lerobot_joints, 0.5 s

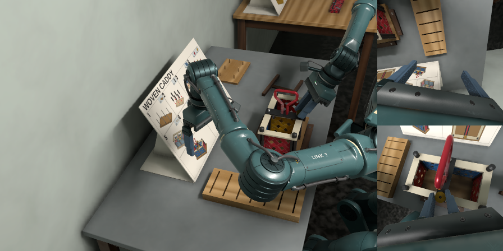R joints 114 21 -105 131 -107 57 69, 344 40 126, 35 39 -85, 75 -66 1, 25. L joints 130 70 -113 98 105 -103 27, 418 398 214, 0 0 -100, 0 100 0, 110. Torso joints 280. Base. Camera -171 993 954, 57 -52 -63, -72 -69 -8
{"right_j1.pos": 114.4, "right_j2.pos": 21.3, "right_j3.pos": -104.6, "right_j4.pos": 130.6, "right_j5.pos": -106.7, "right_j6.pos": 57.0, "right_j7.pos": 69.2, "right_grip.pos": 23, "left_j1.pos": 129.9, "left_j2.pos": 69.9, "left_j3.pos": -112.7, "left_j4.pos": 98.0, "left_j5.pos": 105.1, "left_j6.pos": -103.2, "left_j7.pos": 27.1, "left_grip.pos": 100, "t1.pos": 280.5, "forward.pos": 0.0, "left.pos": 0.0, "turn_left.pos": 0.0}

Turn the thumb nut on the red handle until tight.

{"right_j1.pos": 116.9, "right_j2.pos": -0.8, "right_j3.pos": -101.8, "right_j4.pos": 118.9, "right_j5.pos": -96.4, "right_j6.pos": 86.5, "right_j7.pos": 129.2, "right_grip.pos": 20, "left_j1.pos": 129.9, "left_j2.pos": 70.0, "left_j3.pos": -112.7, "left_j4.pos": 98.1, "left_j5.pos": 105.1, "left_j6.pos": -103.1, "left_j7.pos": 27.2, "left_grip.pos": 100, "t1.pos": 281.4, "forward.pos": 0.0, "left.pos": 0.0, "turn_left.pos": 0.0}
